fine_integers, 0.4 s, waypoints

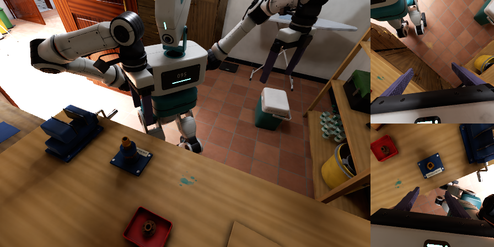R 347 -249 204, 0 0 -100, -99 -10 0, 85. L 436 262 266, 0 0 -100, 0 100 0, 128. Base. Camera 784 -338 606, -59 35 -73, 47 88 4
34710,-24896,20367,-23291,21047,21,8523,43556,26229,26590,-13,31414,-7,12800,0,0,0

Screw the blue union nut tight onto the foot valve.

done
